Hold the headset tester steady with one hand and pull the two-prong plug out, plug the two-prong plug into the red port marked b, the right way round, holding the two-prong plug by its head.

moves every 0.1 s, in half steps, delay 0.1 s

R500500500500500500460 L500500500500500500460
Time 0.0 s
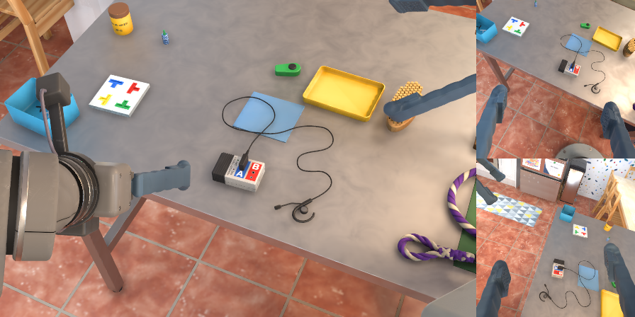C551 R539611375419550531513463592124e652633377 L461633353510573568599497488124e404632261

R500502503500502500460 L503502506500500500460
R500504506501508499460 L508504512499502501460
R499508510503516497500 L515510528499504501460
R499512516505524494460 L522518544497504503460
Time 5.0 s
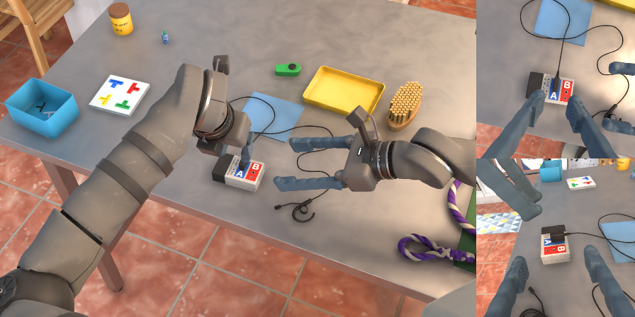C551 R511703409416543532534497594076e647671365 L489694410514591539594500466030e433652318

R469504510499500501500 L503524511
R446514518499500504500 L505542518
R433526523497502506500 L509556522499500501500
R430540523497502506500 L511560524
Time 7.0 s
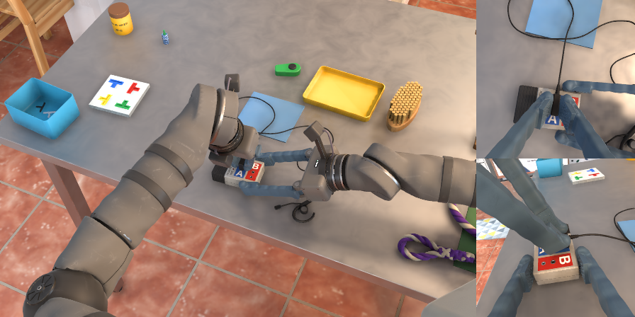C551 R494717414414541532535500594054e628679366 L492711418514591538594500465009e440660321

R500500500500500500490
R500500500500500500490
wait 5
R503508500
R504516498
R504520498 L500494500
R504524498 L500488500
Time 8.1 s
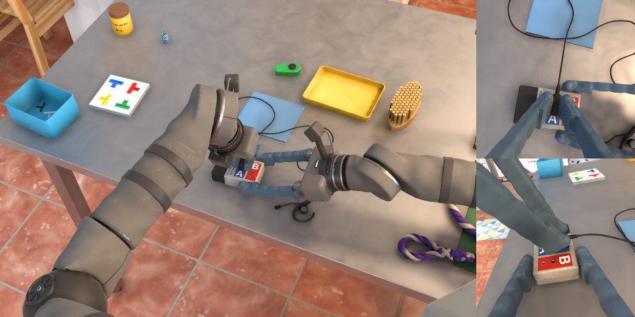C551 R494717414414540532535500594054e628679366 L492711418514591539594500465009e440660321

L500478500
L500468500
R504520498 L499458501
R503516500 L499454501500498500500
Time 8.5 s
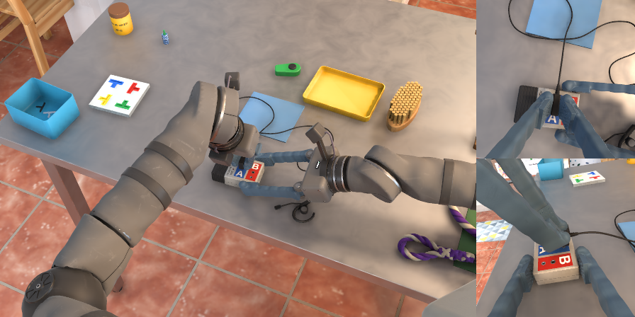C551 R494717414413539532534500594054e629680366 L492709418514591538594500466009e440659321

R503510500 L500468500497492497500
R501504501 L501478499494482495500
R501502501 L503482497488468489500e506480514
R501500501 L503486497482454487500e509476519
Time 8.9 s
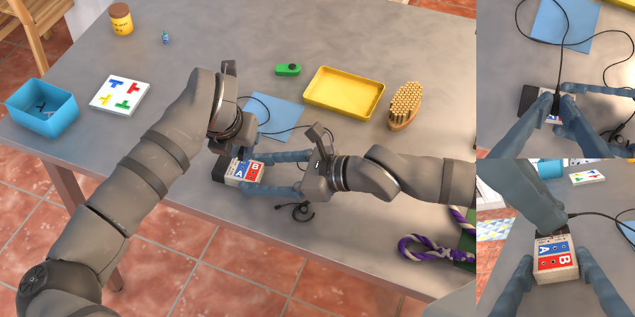C551 R494718414414539532535500594054e628680366 L492703418514592538596498471009e439655322

R501498501 L504488496477436481500e514464526
R501498501500500497500 L504490493471420479500e520468529
R500496500501498499500 L505490491468408479500e525468531
R500494500 L505492491467400480500e528468534
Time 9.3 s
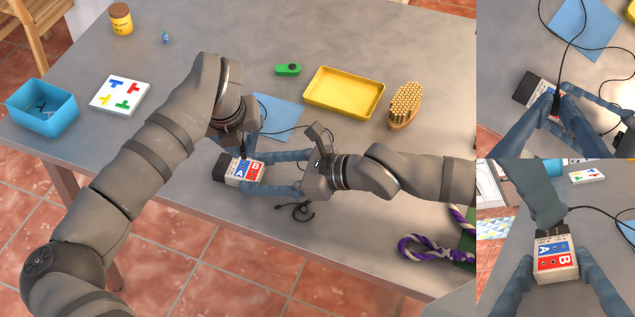C551 R495717415414541532535500594054e628679366 L492701417511595530599485509009e441651326

R500490497504496498500 L502494491468396484500e533470533
R500488497504496498500 L504496490470394486500e533466533
R501488499507494498500 L504496490470392489500e534472531
R501490499507494498500 L504498490470392491500e537468531
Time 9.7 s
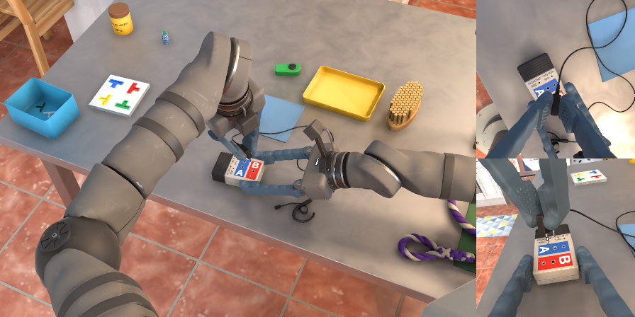C551 R495716414414541531533498594054e629678367 L493701415508598519580483558009e446646331

R501494499507494498500 L505500491471392496500e540472531
R500496497507494498500 L505500491473392500500e542474531
R501496499507494498500 L507502490475392504500e544472529
R501496499507494498500 L505502491475390507500e547476529
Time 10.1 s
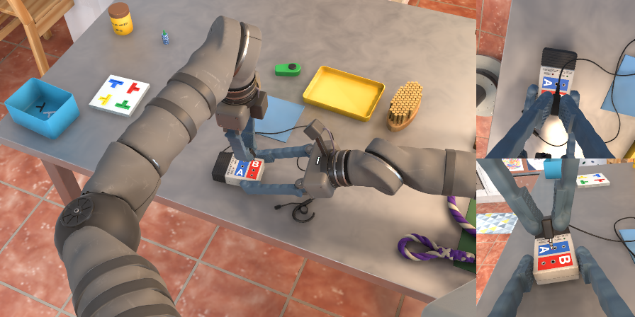C551 R495715414414541530529493595054e629676369 L494701414503600504523495597009e452641336

R501498499506494500500 L505504491476390511500e549478526
R500498497506494500500 L504504490478390512500e552478526
R500496500506494500500 L505504491479392516500
R501496499506494497500 L505504491480392519500
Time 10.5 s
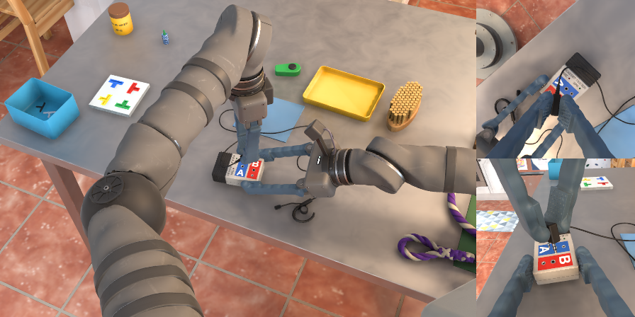C551 R495715414413540528526490596054e630674370 L494701412499600492462508592009e460638341

R501498499504496498500 L505504491481396523500e562482524
R501498499504496498500 L504506490484400526500e565484521
L504506493487414526500
R500498500503498500500 L503508494488426522500
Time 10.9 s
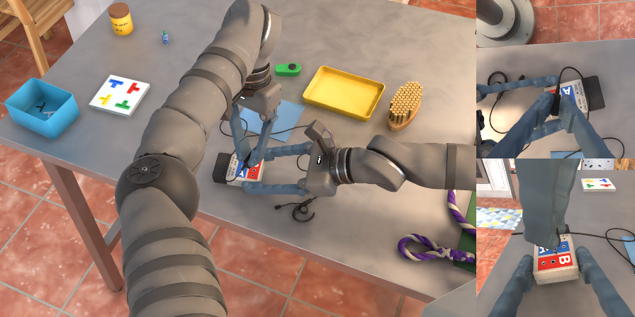C551 R495714413413540527524487596054e630672371 L495702411495598479416508554009e470635345

L501508496492444517500
L501508496496460513500
L501506499498478509500
hold
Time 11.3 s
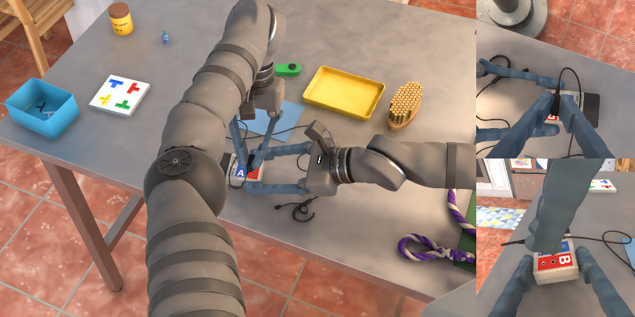C551 R495714414412540527523486596054e630671372 L495703410494596473403501525009e478634347

hold
hold
hold
hold
L501502499501500499500
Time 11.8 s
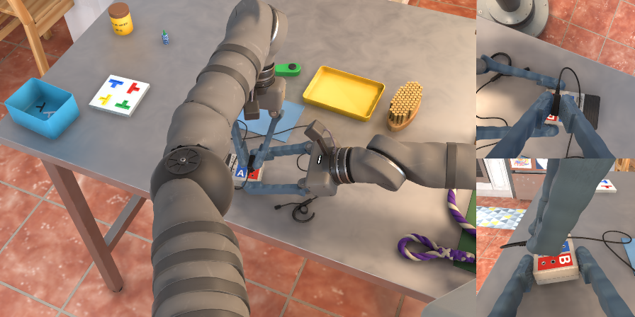C551 R495714413412540527523486596054e630671372 L496704410493596473403500523009e480634347

L503506497504498496500
L503508497
L501512499504500496500
L503514500
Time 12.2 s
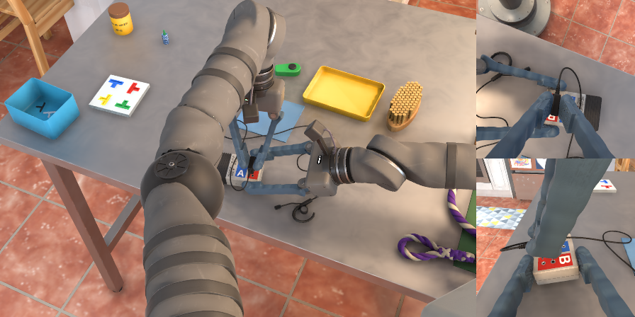C551 R495714413412540527523486596054e630671372 L496704410495596474402501522009e477635346

R500498500 L500516500
R500496500 L501514501
R500494500 L501516501
R499490499 L501516501
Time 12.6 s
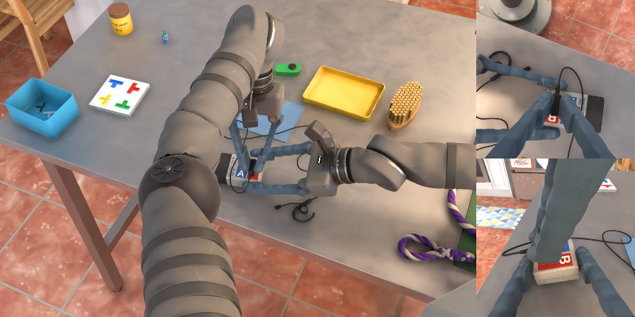C551 R495714414413540527523486596054e630671372 L496707410496597475403501522009e476637346

R499490499 L501518501
R499486499 L500520503
R497484497 L500522503
L499524501
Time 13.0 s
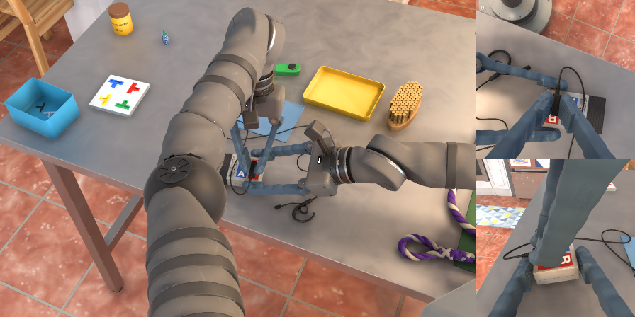C551 R495715414413541527523486596054e630671372 L496708410496597475403502522009e478638346

R496480496 L499524501
hold
R497484497 L497514500
R497486497 L499508499
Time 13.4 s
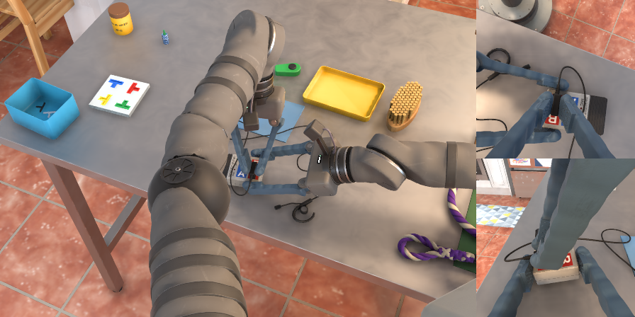C551 R495715414413542527523486596054e630671372 L497709410496597475403502522009e479638346

R497490497 L499502499
R499494499 L499498499
R499500499 L500496497
R500504500 L500496497
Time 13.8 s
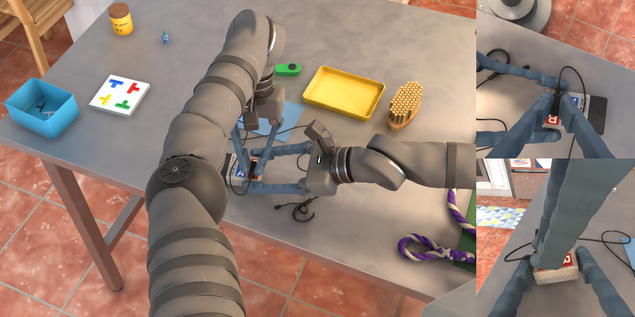C551 R495714414413541527523486596054e630671372 L496709410495597475403501522009e478638346

hold
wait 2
L500498500500500500517
hold
hold
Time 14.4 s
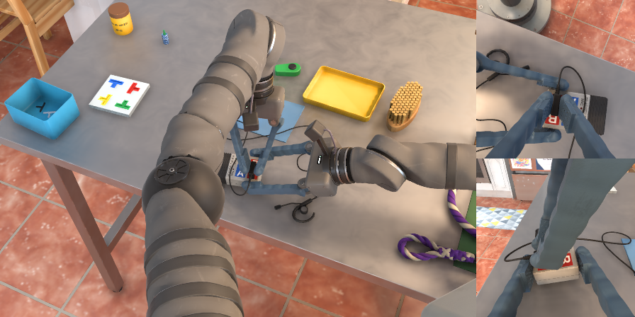C551 R495714413412540527523486596054e630671371 L496709410495597475403501522009e477638346

hold
hold
hold
L500496500
L500486497
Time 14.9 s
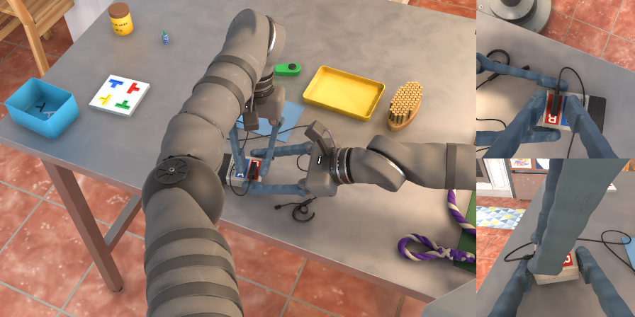C551 R495715414412540527523486596054e630671371 L496708410495597475403501522026e477638346

L498472496
R500500500499502501500 L498456493501502499500
R499500501496504502500 L498442490506506497500
R499500501493506502500 L498434485511512497500
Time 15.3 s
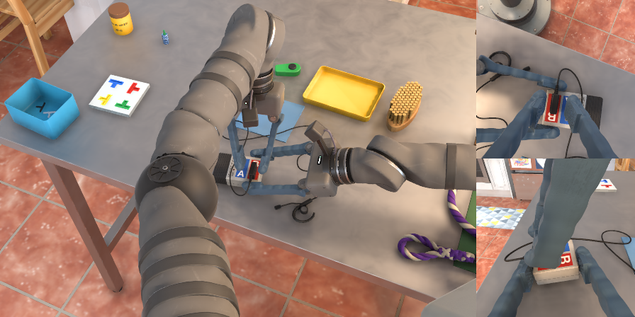C551 R495715414412540527523486596054e630671371 L496705409495597476403501523026e475636346

R499500501492508503500 L496434478520518496500
R499502501489510503500 L497436468525524496500
R499504501489510503500 L498446458528528496500
R497506503489512503500 L498456449531530496500
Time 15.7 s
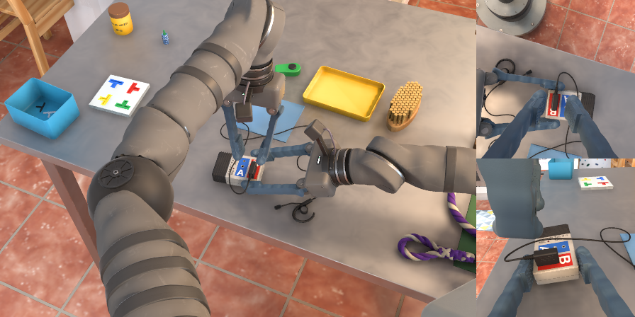C551 R495715414413540528526490596054e630674370 L496695407495598483404500529026e461633342

R499508504490510505500 L498466443530530497500
R500510503492510503500 L498474443528528499500
R500510503493508502500 L501482449523522499500
R499508501 L501488460517518499500
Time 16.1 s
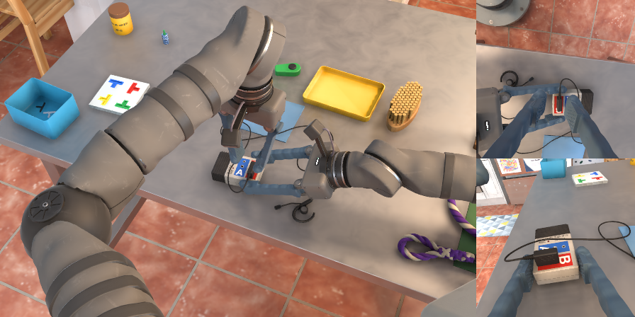C551 R495716414414541531533497594054e629678367 L495687398495600504412494546026e444634333

L500494473510512501500
R500504500499500501500
R500502500499500501500
hold
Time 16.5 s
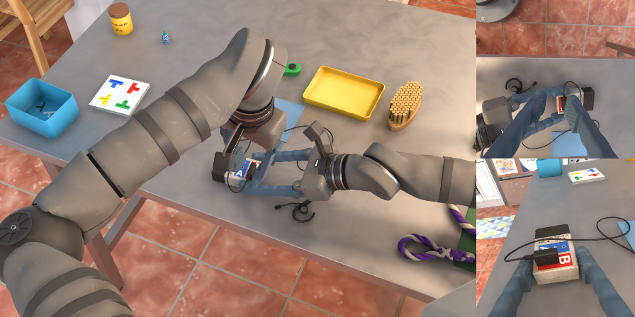C551 R494717414415541532535499594054e628680366 L495686393495599513416489553026e438635328

R500500500
hold
R500500500500500500520
hold
hold
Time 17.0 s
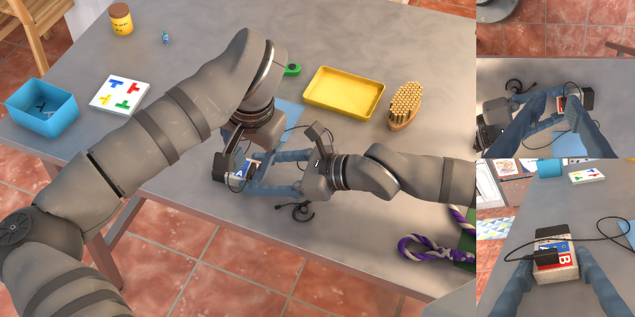C551 R494717414414540532535500594055e628680366 L495686392495599513416489553026e438635328

hold
hold
R508500497500500497500
R521500492498500496500e520488505
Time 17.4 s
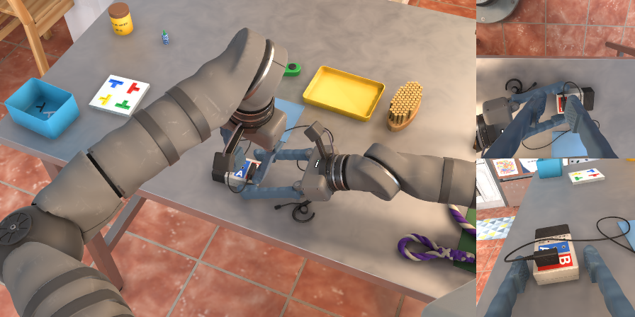C551 R494717414414540532535500594074e628680366 L495686393495599513416489553026e438635328

R540500486497500492500
R557498482495500487500
R568490476494500483500
R572478474494500483500
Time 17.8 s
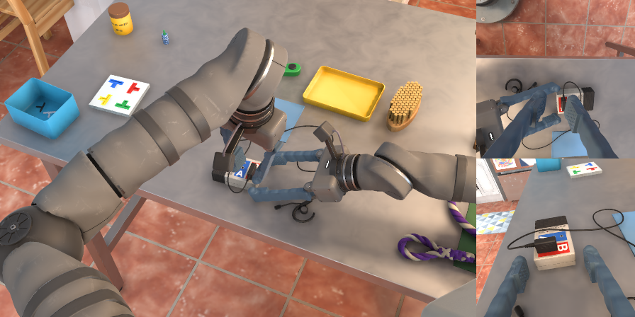C551 R501717412416545531535500594074e633678366 L495686393495599513416489553026e438635328

R564460475495500487500
R553446481
R536440487
R524448492
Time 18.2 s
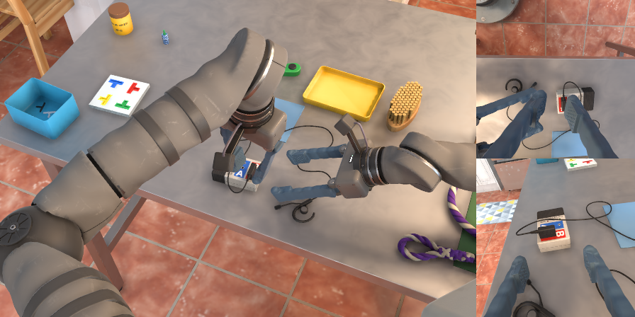C551 R511711409420551531535499594074e643672366 L495686393495599513416489553026e438635328

R513466495
hold
hold
hold
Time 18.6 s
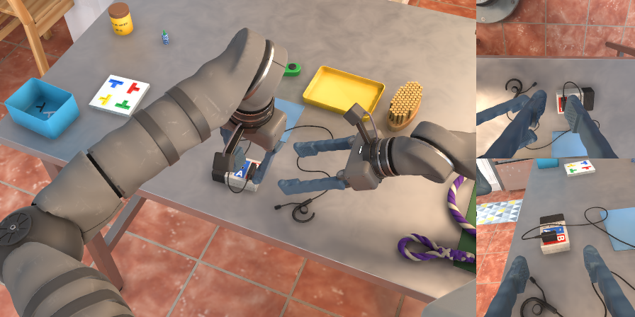C551 R514705408420551530535500594074e647668367 L495686392495599513416489553026e438635328

R500498500
hold
hold
hold
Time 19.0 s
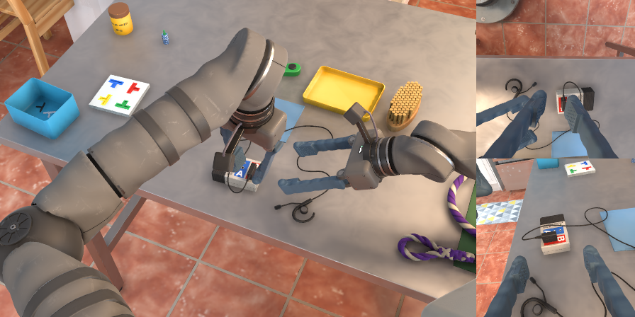C551 R514705408420551530535500594074e647668367 L495686393495599513416489553026e438635328

hold
hold
hold
hold
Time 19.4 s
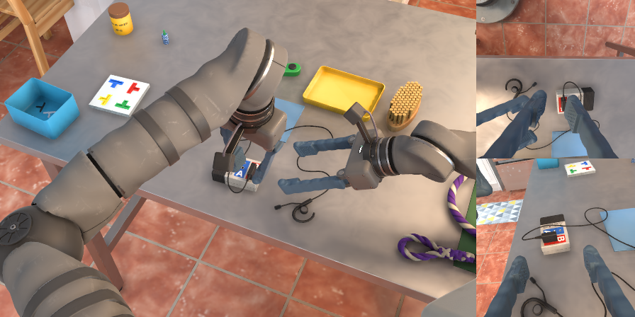C551 R514705408420551530535500594074e647668367 L495686393495599513416489553026e438635328

done
